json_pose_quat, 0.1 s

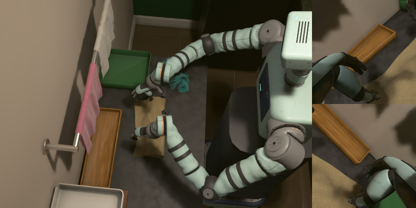R 542 -60 104, -10 9 -99, 99 6 -9, 50, tips 13 8 104, 18 70 105, 3 71 105. L 523 117 105, -8 -9 -99, -99 -5 8, 50, tips 13 -8 105, 18 -71 105, 3 -71 105. Base. Camera 439 671 1471, 3 -46 -89, -100 -9 2
{"right": {"position": [0.542, -0.060, 0.104], "rotation": [0.066, -0.687, -0.724, 0.001], "gripper": 0.050, "thumb": [0.013, 0.008, 0.104], "index": [0.018, 0.070, 0.105], "middle": [0.003, 0.071, 0.105]}, "left": {"position": [0.523, 0.117, 0.105], "rotation": [0.061, 0.726, -0.685, 0.002], "gripper": 0.050, "thumb": [0.013, -0.008, 0.105], "index": [0.018, -0.071, 0.105], "middle": [0.003, -0.071, 0.105]}, "base": [0.000, 0.000, 0.000]}

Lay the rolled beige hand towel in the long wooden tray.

{"right": {"position": [0.543, -0.061, 0.105]}, "left": {"position": [0.523, 0.117, 0.104], "index": [0.018, -0.070, 0.105]}}
